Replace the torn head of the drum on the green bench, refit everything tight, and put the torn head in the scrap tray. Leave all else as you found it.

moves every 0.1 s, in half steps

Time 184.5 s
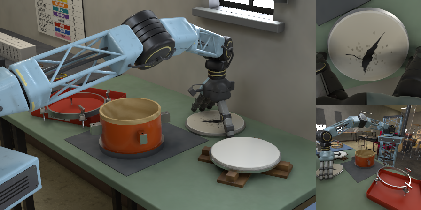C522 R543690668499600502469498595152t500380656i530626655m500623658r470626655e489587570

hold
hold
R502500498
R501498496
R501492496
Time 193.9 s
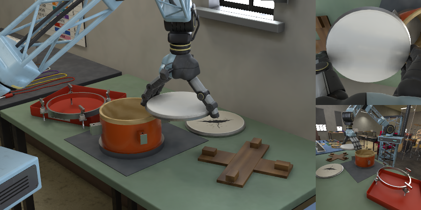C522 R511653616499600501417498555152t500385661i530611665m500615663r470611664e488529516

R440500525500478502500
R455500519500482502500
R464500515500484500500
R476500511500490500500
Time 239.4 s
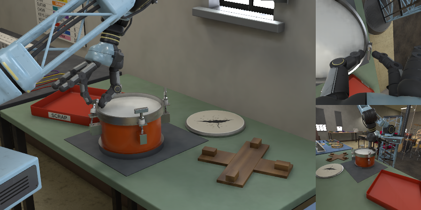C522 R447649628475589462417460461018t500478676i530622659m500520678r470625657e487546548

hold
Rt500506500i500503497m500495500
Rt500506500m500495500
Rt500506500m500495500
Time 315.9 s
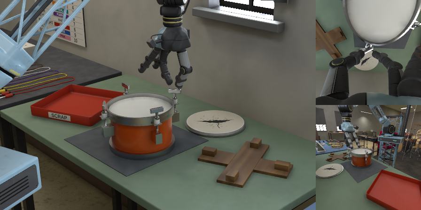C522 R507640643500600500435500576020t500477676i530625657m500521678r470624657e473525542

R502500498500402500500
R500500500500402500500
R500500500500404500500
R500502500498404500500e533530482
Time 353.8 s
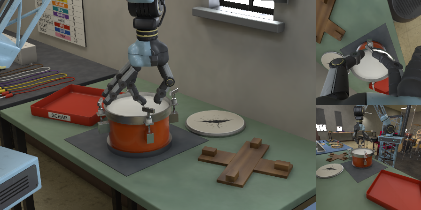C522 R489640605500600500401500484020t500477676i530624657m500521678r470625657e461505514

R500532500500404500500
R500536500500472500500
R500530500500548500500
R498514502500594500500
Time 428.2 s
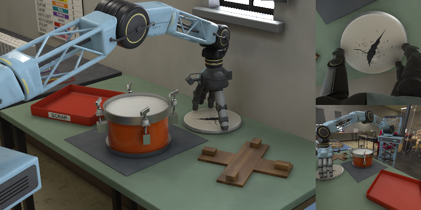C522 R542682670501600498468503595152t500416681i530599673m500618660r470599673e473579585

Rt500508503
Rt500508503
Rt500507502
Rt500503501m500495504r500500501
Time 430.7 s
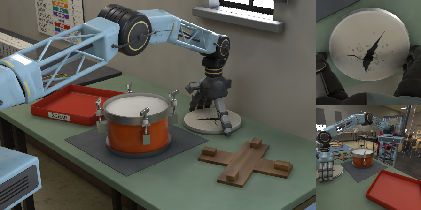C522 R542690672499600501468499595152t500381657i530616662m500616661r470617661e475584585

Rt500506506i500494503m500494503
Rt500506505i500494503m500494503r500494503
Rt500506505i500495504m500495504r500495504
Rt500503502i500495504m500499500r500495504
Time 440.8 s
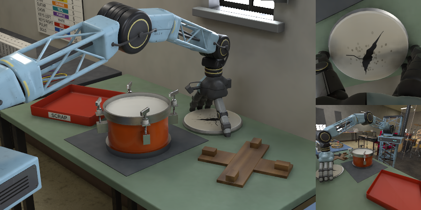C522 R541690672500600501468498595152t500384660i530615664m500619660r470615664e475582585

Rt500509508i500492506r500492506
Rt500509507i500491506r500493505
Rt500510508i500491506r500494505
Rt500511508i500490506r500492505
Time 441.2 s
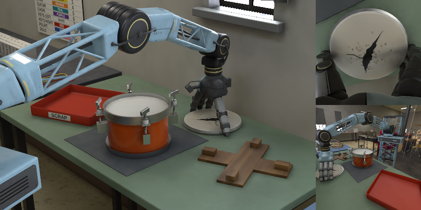C522 R541689672500600501468499595152t500387664i530610667m500619660r470610667e474582585

Ri500489506r500492505
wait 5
R500506500
hold
R500504500
R500504498500500502500
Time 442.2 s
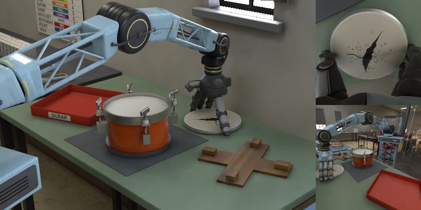C522 R541689672500600501468499595152t500388665i530609668m500619660r470609668e474583585

R500502498
hold
hold
R500502500
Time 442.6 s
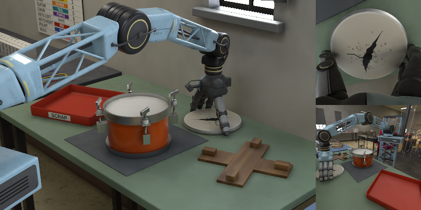C522 R541689672500600500468500595152t500389665i530609668m500619660r470610668e474583585

hold
hold
Rt500503502i500491505r500489506
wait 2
Rt500507504
Rt500510506
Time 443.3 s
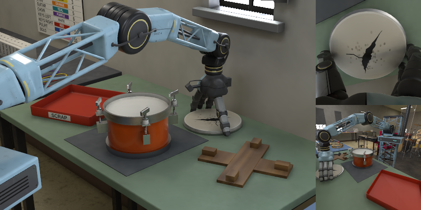C522 R541689672499600501468499595152t500387664i530607669m500619660r470608669e474583585

Rt500511507
Ri500492505
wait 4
R500500500
R500498500
R500498500502500500500
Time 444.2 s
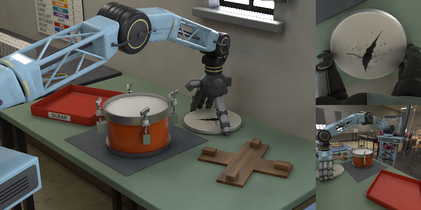C522 R541688672499600501468499595152t500389665i530608669m500619660r470608669e474583585

R500498500
R500498500
R500500500
hold
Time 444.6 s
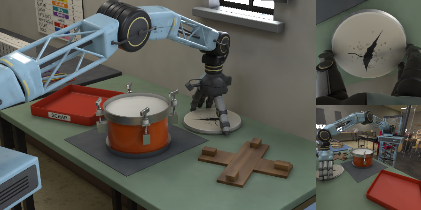C522 R541687672499600502468498595152t500391667i530607670m500619660r470607669e475581584

hold
hold
R500502500502500500500
hold
R500502500502500502500
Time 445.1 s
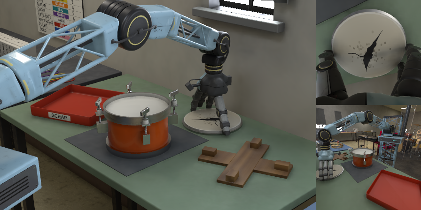C522 R541687672500600502468498595152t500391667i530606670m500619660r470606670e475580584

R500502500502500502500
R500502500504500501500
R500500500
R500500500504500501500
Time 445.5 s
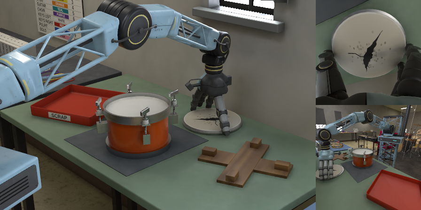C522 R541687672499600503468497595152t500391667i530606670m500619660r470606670e475579583

hold
hold
hold
R500504502500500500500
R500506502498500498500
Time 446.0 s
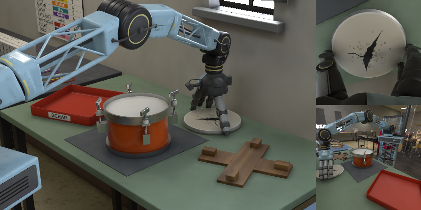C522 R541687672499600503468497595152t500391667i530606670m500619660r470606670e475579583

hold
R500504500500500500500
hold
hold
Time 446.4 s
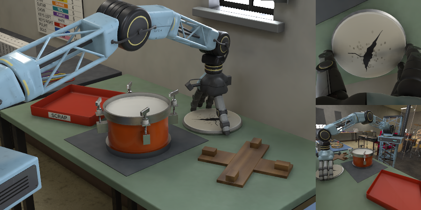C522 R541687672500600502468498595152t500392667i530606670m500619660r470606670e475580584

hold
Rt500503502i500497502r500497502
R500502500t500499500i500501500r500501500
R500496500
R500488500500502500500t500499499i500500499r500500499
R498480500500510500500t500498499i500501499r500501499
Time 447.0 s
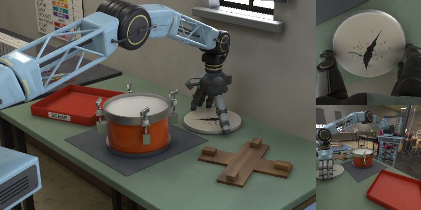C522 R541686672500600502468498595152t500391667i530607670m500619660r470606670e474580584

R496476499500522500500t500499499i500502498r500501498
R493478497498544500500t500497496i500503496r500502497
R491482494498564500500t500495495i500504495r500504496
R489488494498580500500t500492493i500506494r500507494
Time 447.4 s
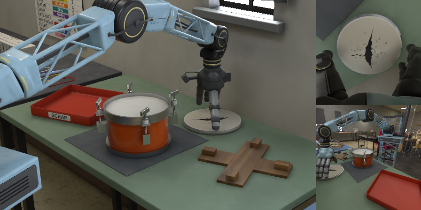C522 R540682672500600501496499600152t500389665i530608667m500619660r470608667e472576585

R490492490498588500500t500492492i500509494r500509494
R491494494498592500500t500493492i500509494r500509494
R493498495500594500500t500495495
R495500497500594500500t500497497i500502498r500503498
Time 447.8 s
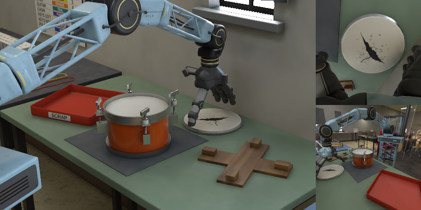C522 R538681670500600500556500583152t500382657i530618660m500619660r470618661e468572587

R498500498500594500500
R498500502500594502500
R501500504500594500500
R503500504500594500500i500502499
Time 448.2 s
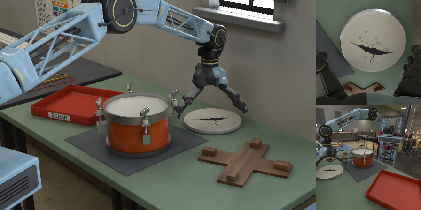C522 R538681670500600500597500523152t500381656i530617661m500619660r470619660e465572589

R503500506500594500500
R505500507500592500500
R506502509500590500500
R508502509500588498500
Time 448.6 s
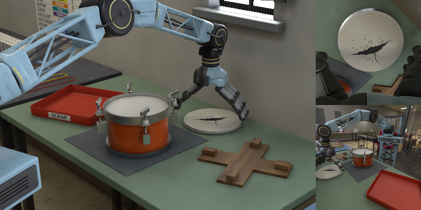C522 R539681672500600500592500460152t500381656i530619660m500619660r470619660e463576592

R507506507499586496500
R506510509497580494500
R503516508497570496500
R503522504497552496500
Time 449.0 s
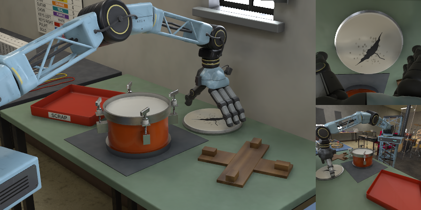C522 R540683673502600498562497422152t500381656i530619660m500619660r470619660e462582595

R502524500498532498500
R500522500498514498500
R500520500
R500512500
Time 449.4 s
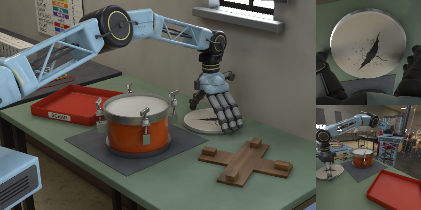C522 R541688673502600496550495413152t500381656i530619660m500619660r470619660e462586596

R500506500
hold
hold
hold
Rt500505505i500496504r500496504
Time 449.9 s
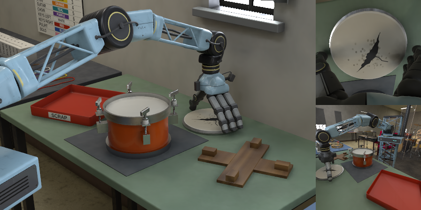C522 R541689673502600496550495414152t500381656i530619660m500619660r470619660e462587596

Rt500508508
Rt500508508i500493506r500493506
Rt500509508i500491506r500491506
Rt500509507i500491506r500491506
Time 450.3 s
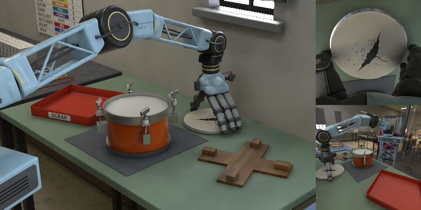C522 R541688673502600497550496414152t500387663i530611667m500619660r470610667e462587596

Rt500509508i500491506r500491506
Rt500510507i500493505r500493505
R500504498t500511508i500492505r500492505
Rt500513508i500491505r500491505
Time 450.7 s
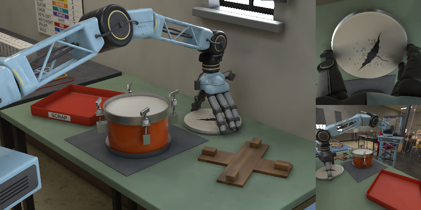C522 R541688673502600497550497414152t500392667i530608669m500619660r470608669e462586596

Rt500512507
Rt500507504
Rt500503502
Rt500503501
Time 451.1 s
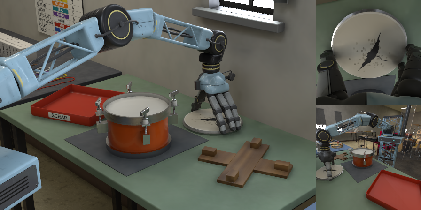C522 R541688673502600497550497414152t500391667i530607669m500619660r470607670e462586596

R500508498500500500500
R500508500502500502500
R500508500505500503500
R500510500507500505500t500509505
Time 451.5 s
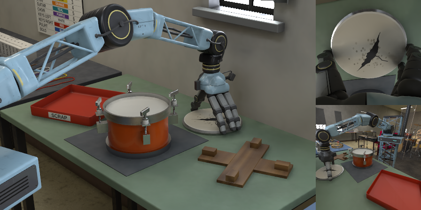C522 R541688673502600498550497414152t500391666i530607670m500619660r470606670e462586595

Rt500510506
hold
Ri500491505r500491505
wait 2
R500512498500500502500
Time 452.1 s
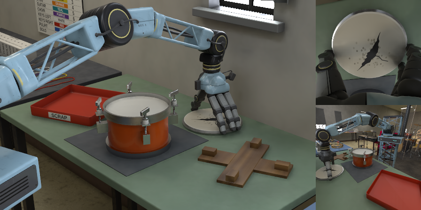C522 R541687673501600499550499414152t500393667i530607669m500619660r470607670e462585595

R500508498498500500500
R500506500498500498500
R502506500495502497500
R500504500
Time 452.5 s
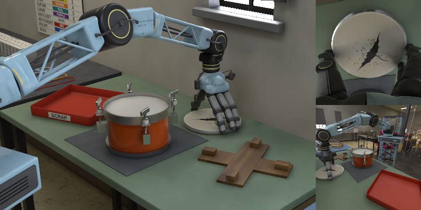C522 R541687673501600498551498414152t500393667i530606670m500619660r470606670e462585595

hold
R500504498495500497500
R500504498493500497500
R500502500493500497500
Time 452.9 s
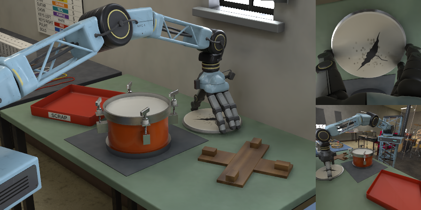C522 R541687673502600497550496414152t500392667i530606670m500619660r470605671e462586596

R500502500493500495500
hold
Rr500493504
hold
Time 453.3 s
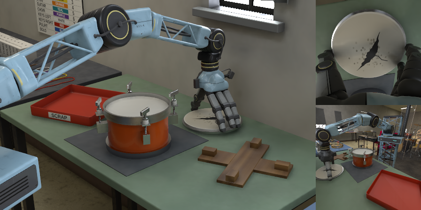C522 R541686673504600495550494414152t500392667i530606670m500619660r470605671e461586596

R500506498496500499500
hold
hold
R501502494493500497500
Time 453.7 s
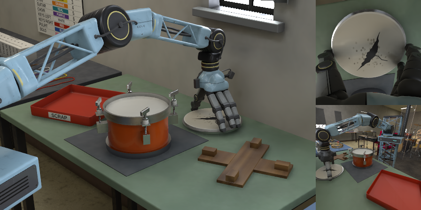C522 R541686673503600495550494414152t500392667i530606670m500619660r470605671e461587596

R504500489491500496500
R510498480489500494500
R515498471489500494500
R521496461486502492500
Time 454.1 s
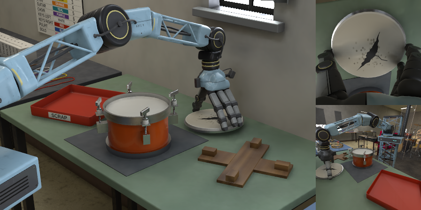C522 R542685670505599491550490414152t500392667i530605670m500619660r470605671e461586596

R525496457486502492500
R526496454486500492500
R526498453489500494500
R523498457489500494500
